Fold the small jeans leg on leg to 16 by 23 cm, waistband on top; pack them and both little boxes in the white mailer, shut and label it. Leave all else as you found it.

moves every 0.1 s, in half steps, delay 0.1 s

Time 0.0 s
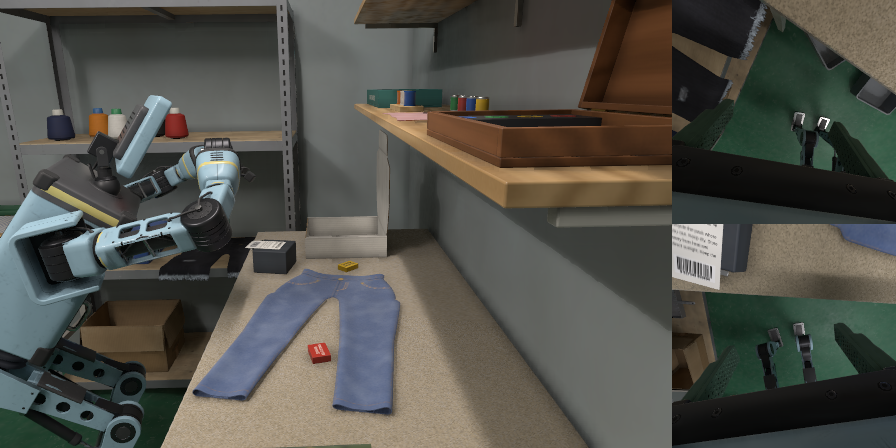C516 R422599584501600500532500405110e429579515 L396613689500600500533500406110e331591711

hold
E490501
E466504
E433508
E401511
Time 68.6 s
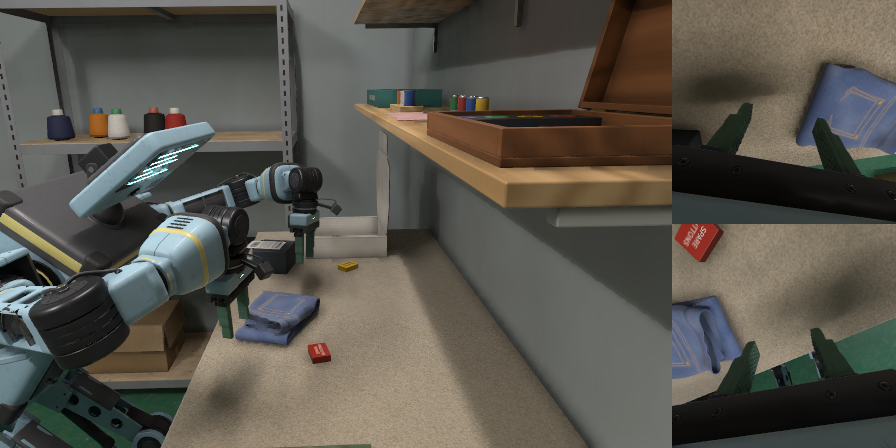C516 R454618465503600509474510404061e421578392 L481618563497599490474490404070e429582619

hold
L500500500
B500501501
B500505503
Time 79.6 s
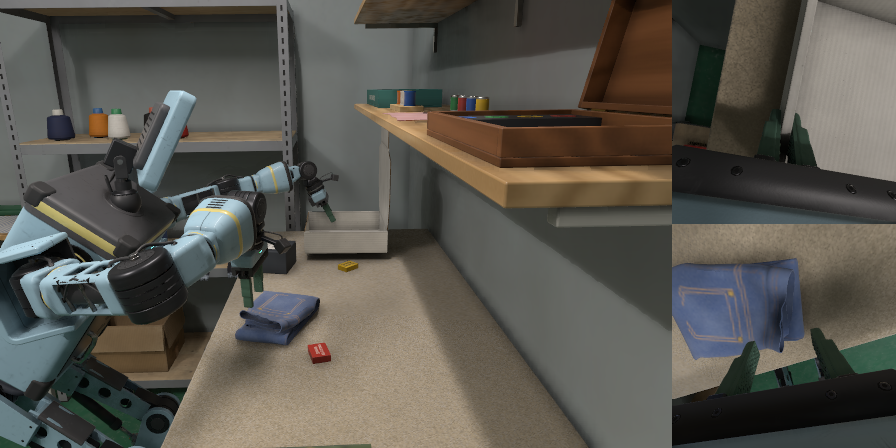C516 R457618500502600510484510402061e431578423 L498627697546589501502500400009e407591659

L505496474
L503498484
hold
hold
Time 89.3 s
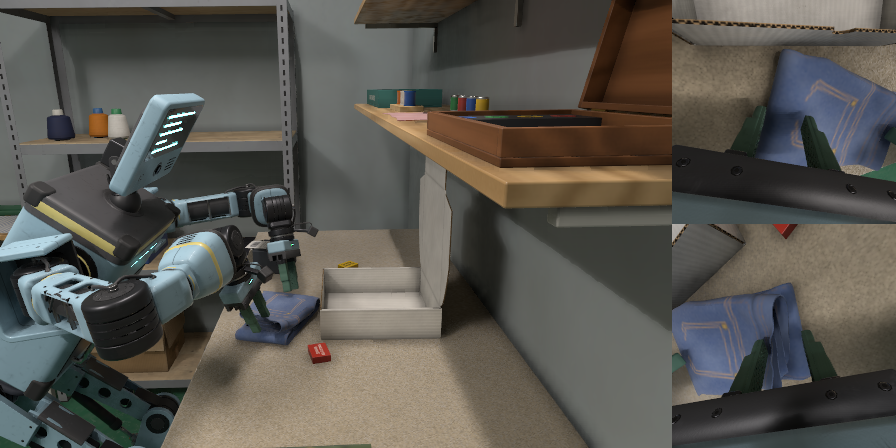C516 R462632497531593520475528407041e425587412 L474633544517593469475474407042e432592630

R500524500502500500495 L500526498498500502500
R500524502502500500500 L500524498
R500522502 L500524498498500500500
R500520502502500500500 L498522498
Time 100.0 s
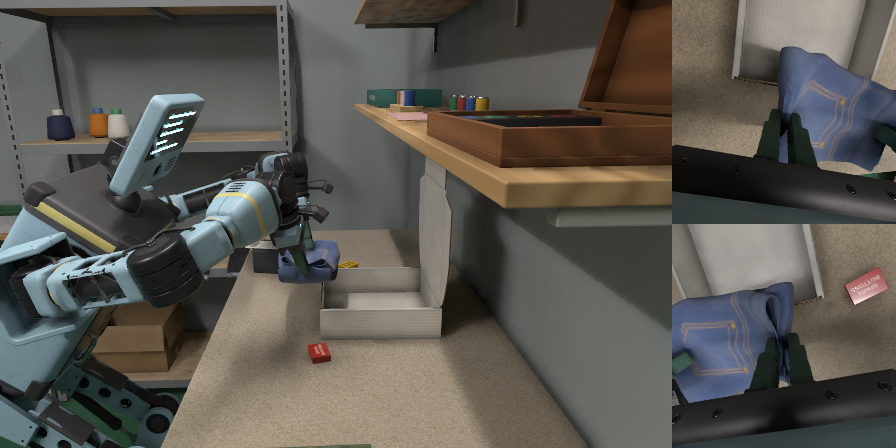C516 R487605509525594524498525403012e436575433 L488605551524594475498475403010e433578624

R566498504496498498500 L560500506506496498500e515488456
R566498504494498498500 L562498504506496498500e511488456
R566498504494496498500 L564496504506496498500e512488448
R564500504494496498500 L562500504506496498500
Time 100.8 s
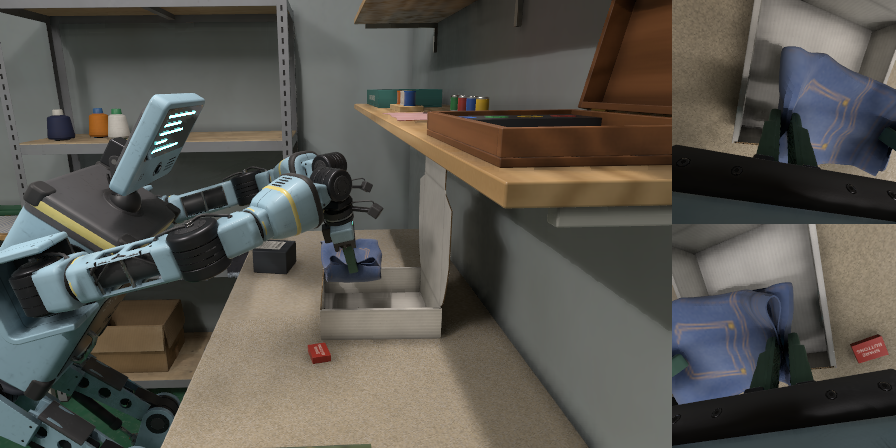C516 R516605511524595518502518402012e442575459 L515606553524595483502482402010e439575601

R542526499492500498500 L542526501508498498500
R526532499494500498500 L526532501508498498500
R510536500494500498500 L510536500
R502542498494500498500 L504542502506500500500
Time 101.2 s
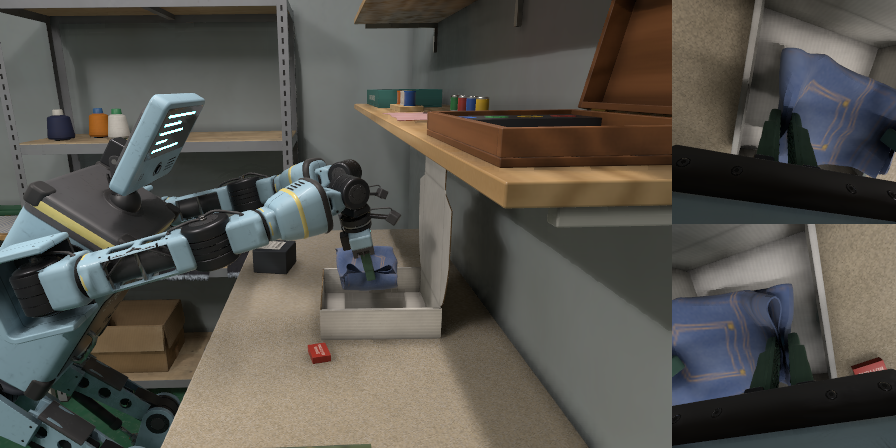C516 R524611512524596514502513401012e443577475 L523612553525596488502487401010e439577584

R500546500496500500500 L502544502
R500530498 L500530500
R500510498498500500500 L498510502
hold
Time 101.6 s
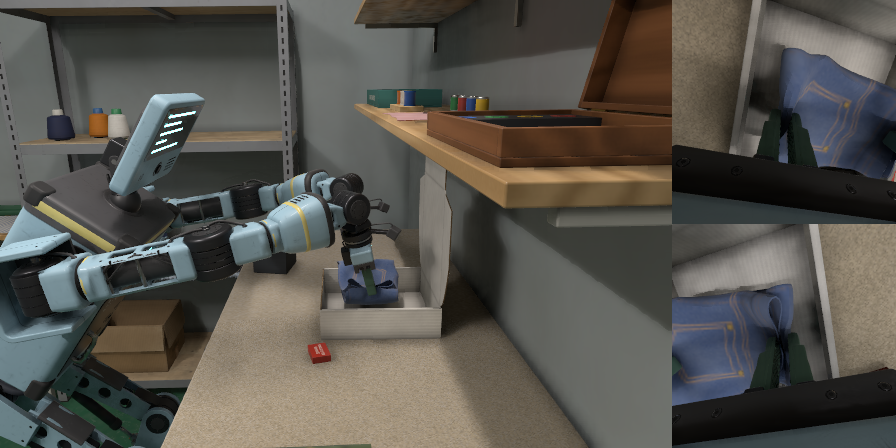C516 R525619511524596511502511401012e444581472 L524620553525596490502489401010e440582586

R498498500
hold
hold
hold
hold
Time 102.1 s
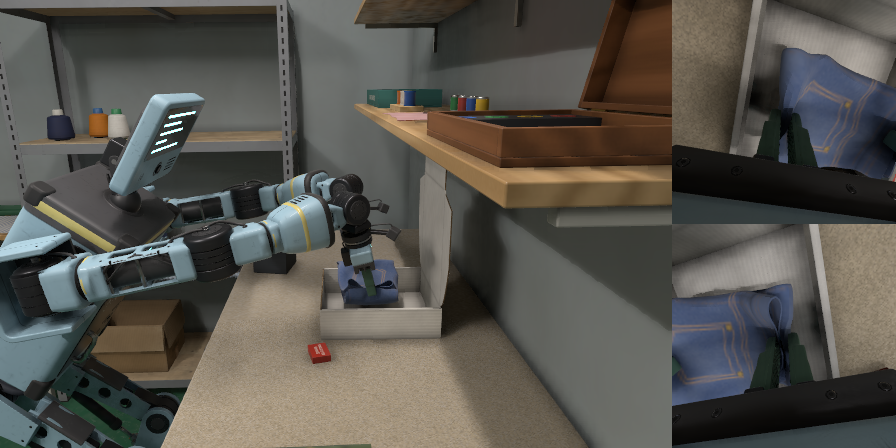C516 R525619512525596510502510401012e444581472 L524620553525596490502489401010e440582587

R498508498 L500508500
R498518498 L498518500
R498524498 L498524500
R498526500 L498524500
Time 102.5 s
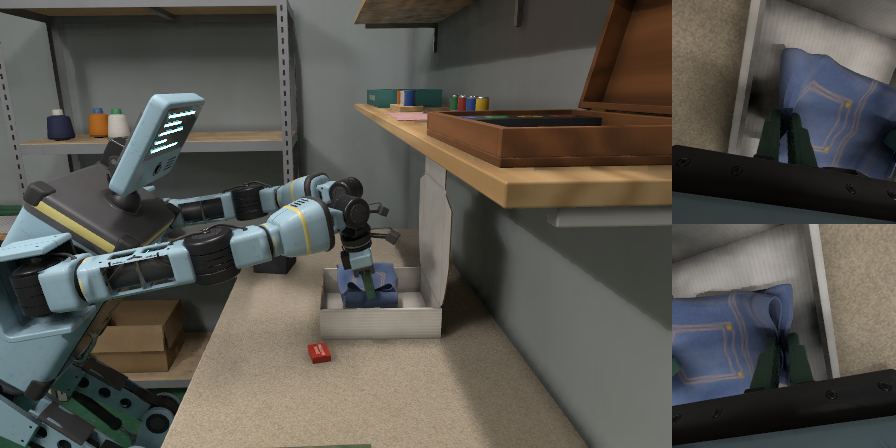C516 R525622511525596510502510401012e444582471 L524623553524596490502489401010e441583588

R498528498 L498526500
R498528496 L498530500
R498530498 L498530500502500500500
R496530500 L498530502e500508512
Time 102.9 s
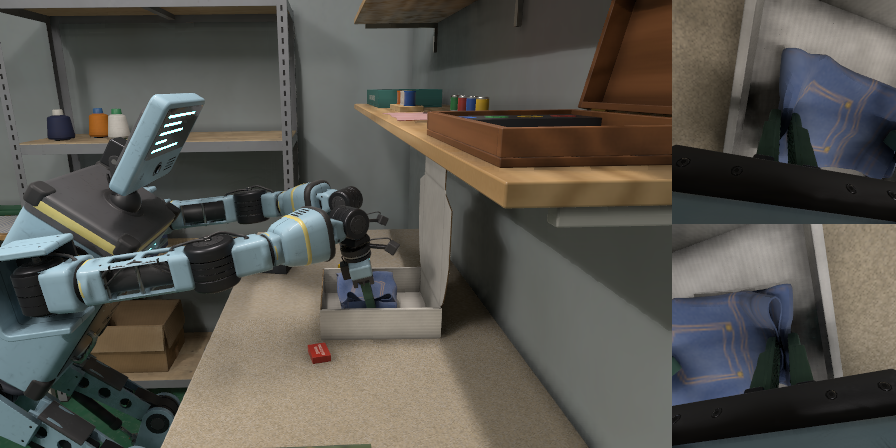C516 R524628511525596510502510401012e445585468 L523629552525596490502489401010e441587591

R496528498498500500500 L498528502
R498526496 L498524502504500500500
R498524498498500500500 L498524502
R498522500496500500500 L498522500
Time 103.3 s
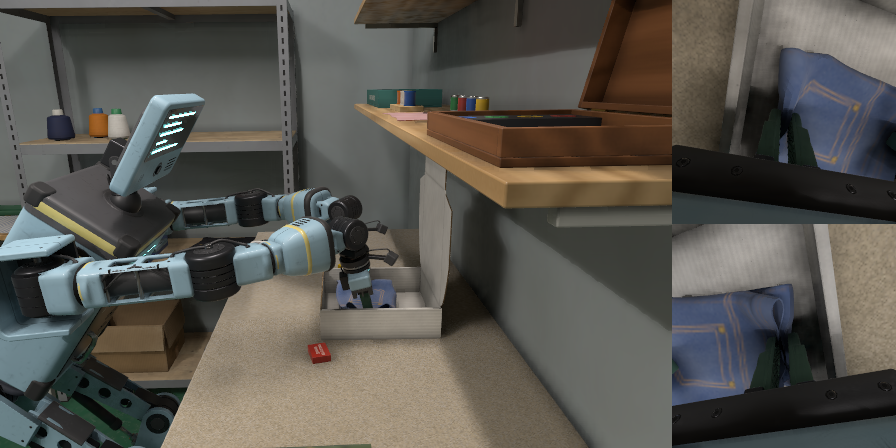C516 R524635511525596510502509400012e445589465 L523635553525597492502491400010e442589593

R498514502 L500514502
hold
R500508502
hold
hold
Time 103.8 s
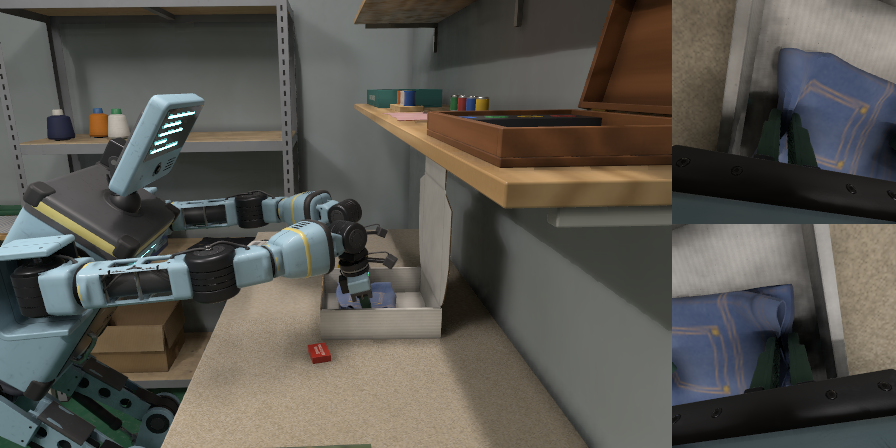C516 R524636510525596508502508400012e445590465 L523637553525597492502491400010e442590593

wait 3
R500508500498498502515 L500506502504500500514
R500508498496498502511 L500506504506500500513
R500506498494500502500 L500502502506500500500
R500500496494500500500 L500498504506498500500
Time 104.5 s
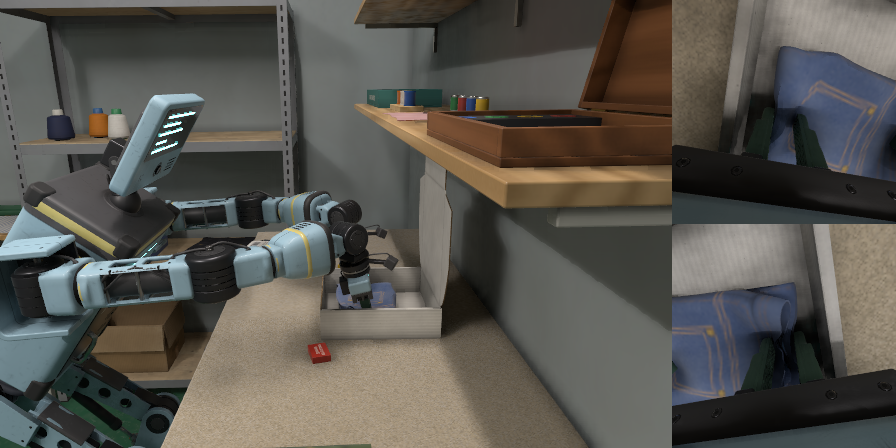C516 R524637510525597507502507400023e445590466 L523638554525597494502494400024e442590593

R500498496496500500500 L500498504
R500496496 L500496504502500500500
R500490496498500500500 L500488504
R500480494498500500505 L500480504502500500505
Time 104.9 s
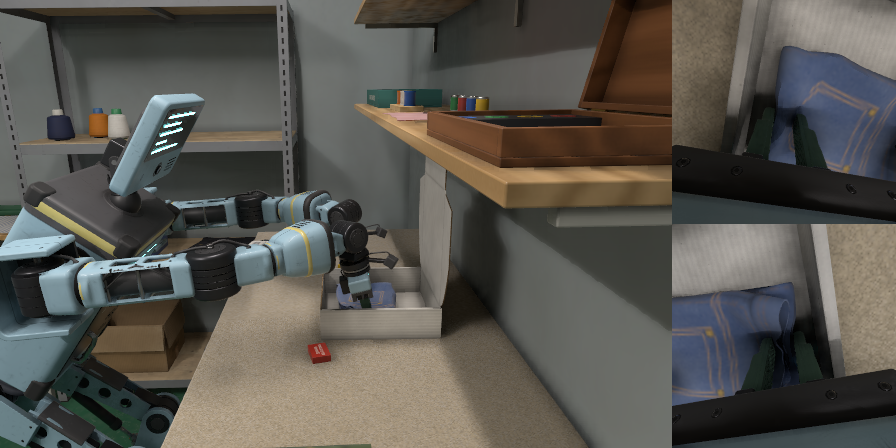C516 R524636509525597504502504400024e445589467 L523637554525597497503496400023e442590592

R500472492500500500500 L500470506500500500500
R500464492502500500500 L500464508498500500497
R498456494504500500497 L498458508496500500500
R496450494506500500500 L496452508494500500500
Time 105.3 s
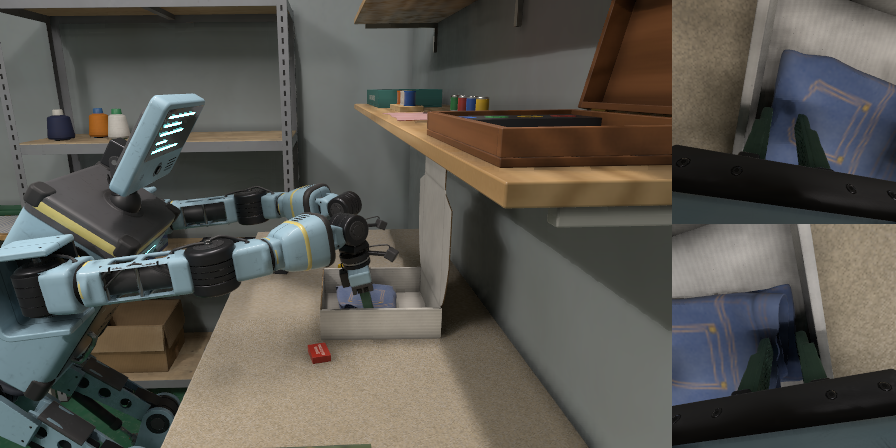C516 R524631508525597504502504400029e445586466 L523631556525597497503496400025e441587593

R492442494508500500500 L490442506492500500500
R488440496508500500500 L488442504492500500500
R490462498 L492462502
R496490498502500500500 L496488502498500502500
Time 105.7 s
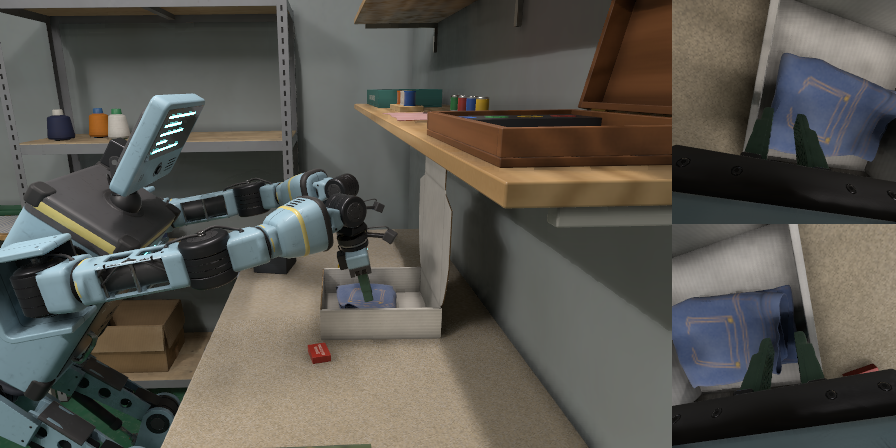C516 R522618507525596510502509400026e444581463 L521619557525596492502491400025e440582597

hold
R502502500 L502502500
hold
hold
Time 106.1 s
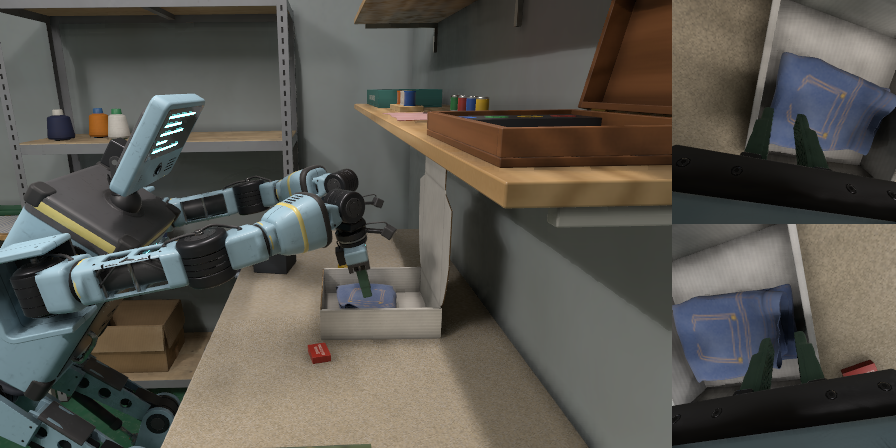C516 R522617506525596510502510401026e444580462 L521618557525597491503490401025e440581597

R495508482494500500505 L493508518506500500505e495494522
R489516468490500500500 L487516534510500500500
R489524466488500500500 L487522534512500500500
R489530474488500500500 L489532524512500500500
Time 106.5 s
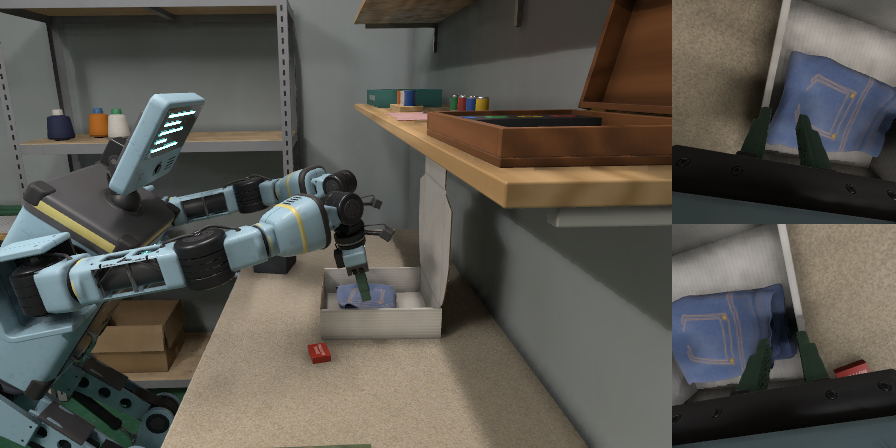C516 R521618503525597507502506400031e443580458 L519619561525597495503494400030e440580601

R492536486492500500500 L494536514508500500500
R494540494 L496540506
R496542500 L496542500
R498538502 L496538500
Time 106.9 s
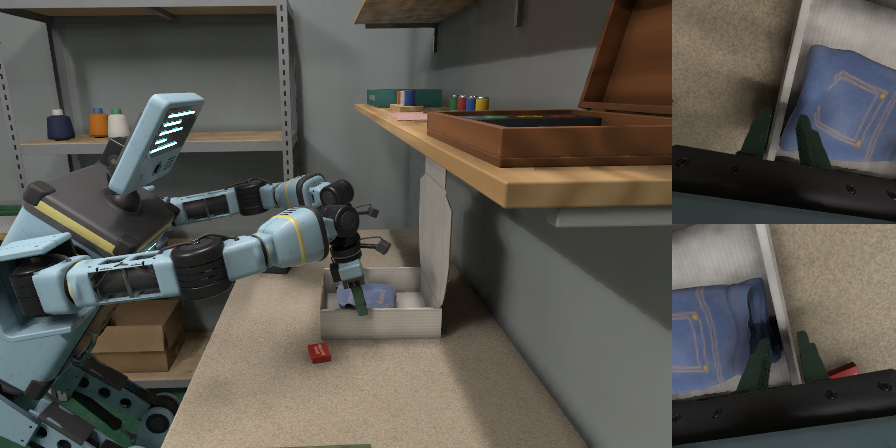C516 R519626499525597501502500400031e443583454 L518627564525597501502500400030e440584605

R500522500 L498524500
R500506500
hold
R500500500500500500485 L500498500500500500485
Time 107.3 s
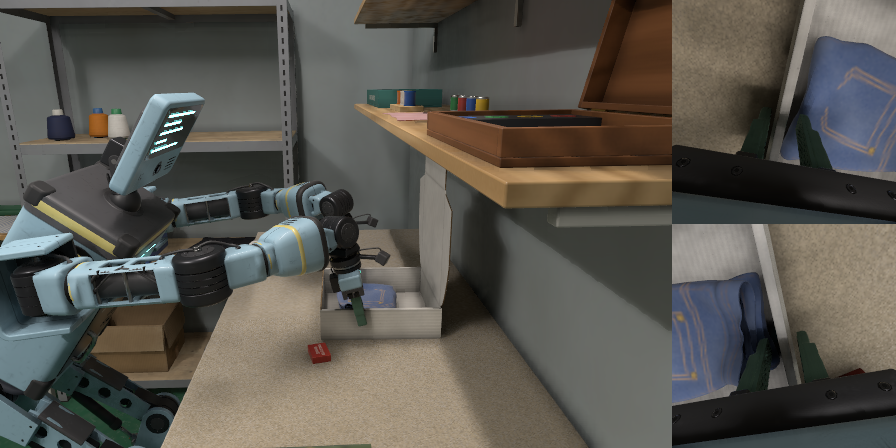C516 R519631499525597501502500400031e444586453 L517633564525597501502500400030e440587606

hold
hold
L500500498
R500500502500500500485 L500500498500500500485
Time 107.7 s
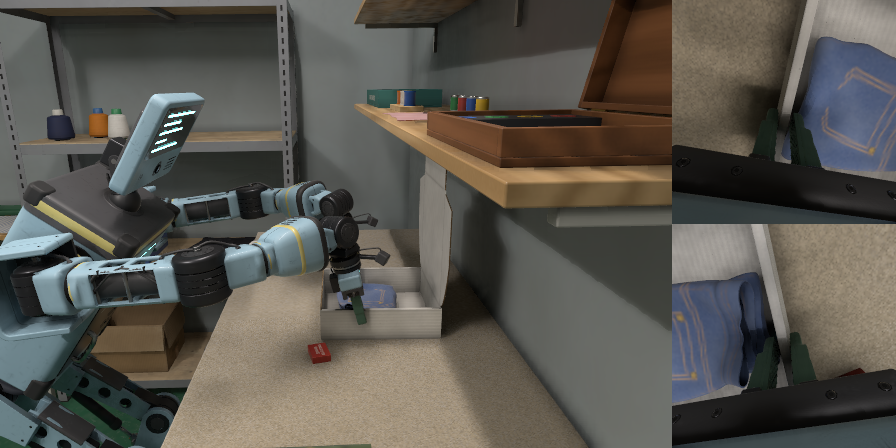C516 R519631499525597501502500400016e444586453 L517632564525597501502500400015e440587606

hold
hold
hold
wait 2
R484500505 L486500492
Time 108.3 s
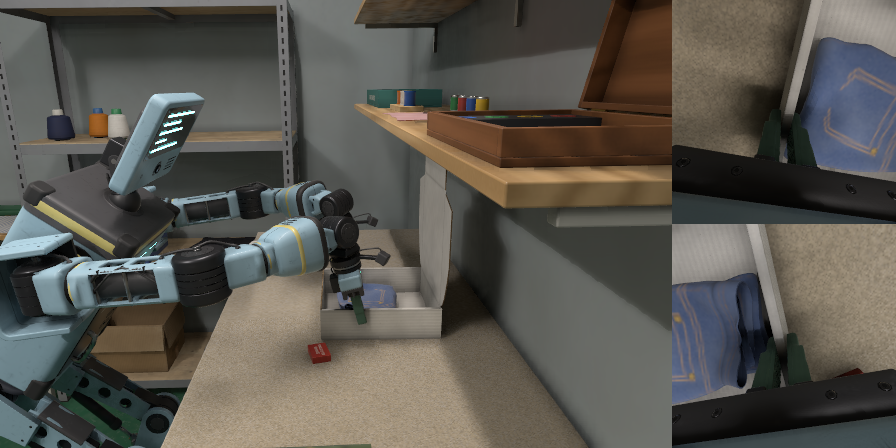C516 R519631498525597500502499400009e444586453 L517632565524597501503501400009e440587606

R470500505 L472500491
R462500507e493488470 L462500493e493494534
R460500507e493490470 L460500493e491490534
R458500507 L458500493
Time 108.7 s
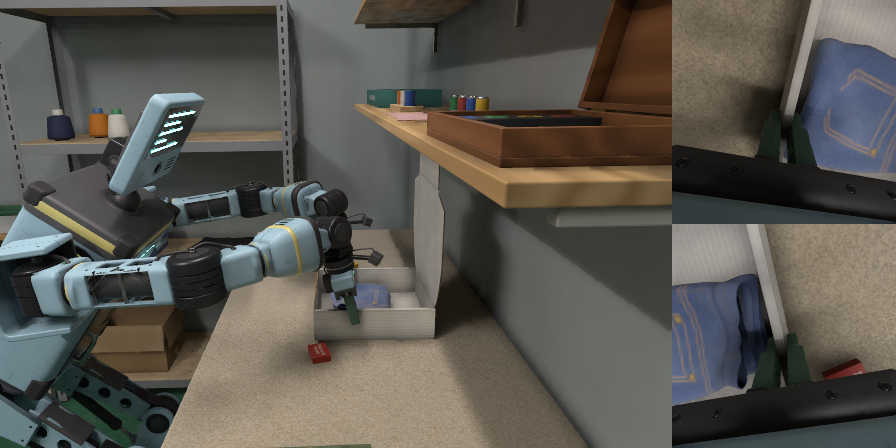C516 R514631498525597500501499400009e443584448 L512632565525597501503501400009e439586611

R456500505 L456500493
R452500504 L452500492
R448500504 L450500492
R448500504 L450500492
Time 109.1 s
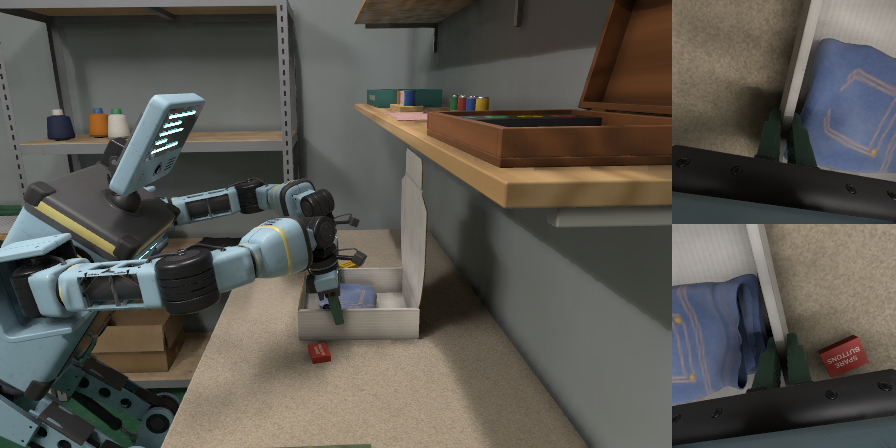C516 R505631498525597500501499400009e440584440 L503632565525597501503501400009e436585619

R450500506 L450500494
R452498506502498502500 L452500494
R454498504 L454500492
R456498505 L458500493e489492520
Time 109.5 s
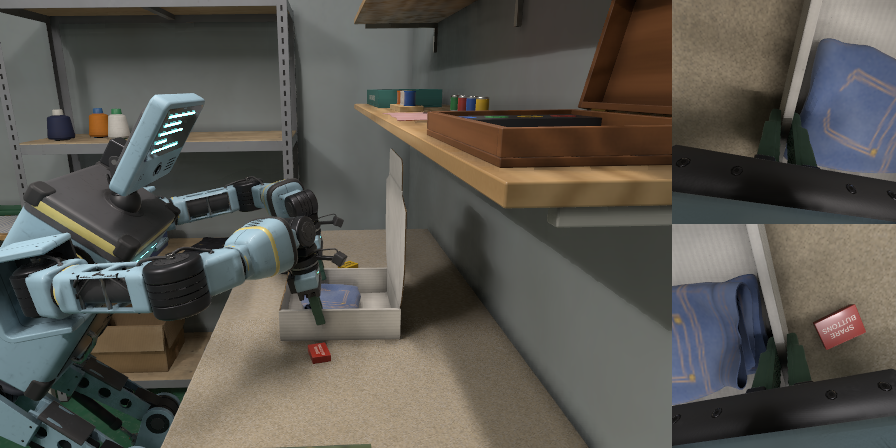C516 R494632498525597500501499400009e438583434 L492632564525597501503501400009e434585625

R458498505 L460500493
R462498505 L462500495
R466498505 L466500495
R478498505 L480500495
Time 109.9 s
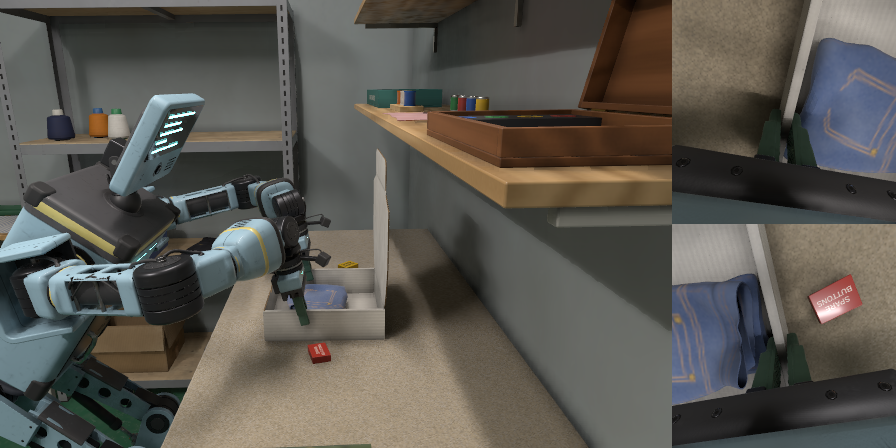C516 R486632498525597500501499400009e436583430 L484632564525597501503501400009e432584629

hold
hold
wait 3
R498498506502498500514 L500500494498500500514
R498498506502498500505 L500500494498500500505
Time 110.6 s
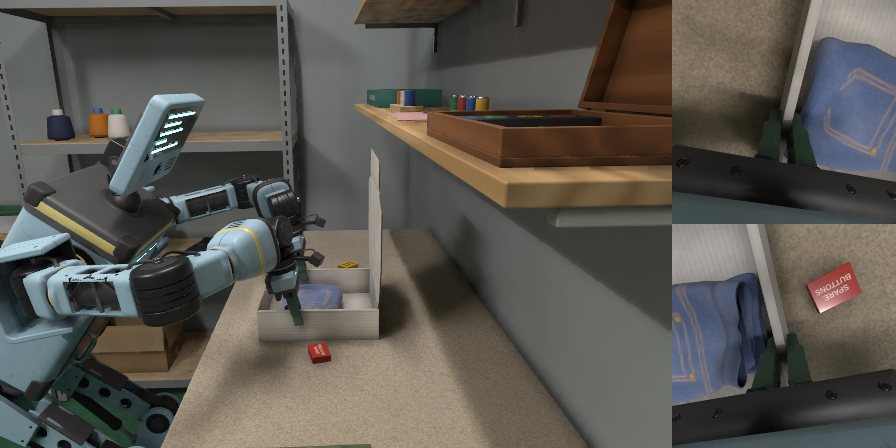C516 R483632498525597500501499400009e436583429 L481632564525597501503501400009e431584630

hold
hold
hold
hold
R500498500500500500510 L500498500500500500510
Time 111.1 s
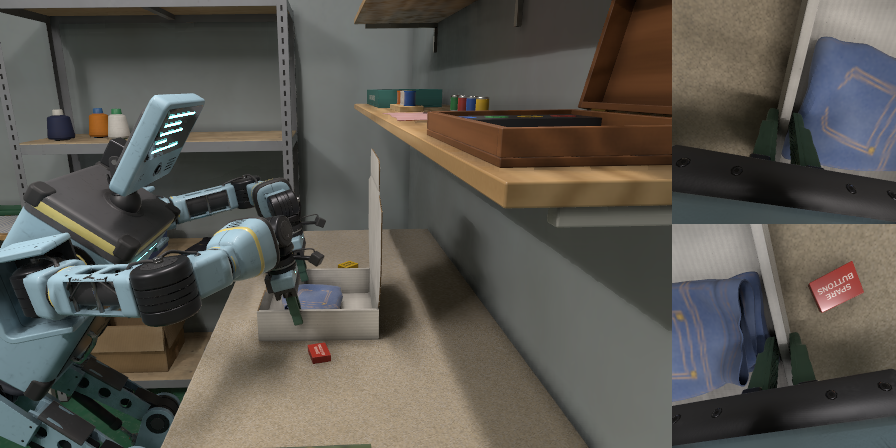C516 R483631498525597501502500400015e436583429 L481632563525597501503500400014e431584630

R500494500 L500496500
R500480500 L500482500500500500509
R500462500e496474504 L500462500
R502450498500500500504 L500448502
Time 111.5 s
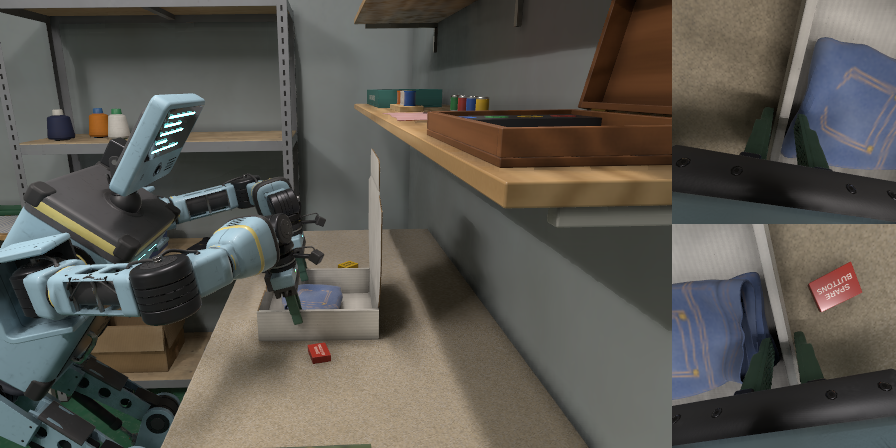C516 R483629498525597501502500400025e435582429 L481631563525597501503500400025e431584630

R502446494 L498444508
R500458494 L500460510
L500480506
L500496502500500500506
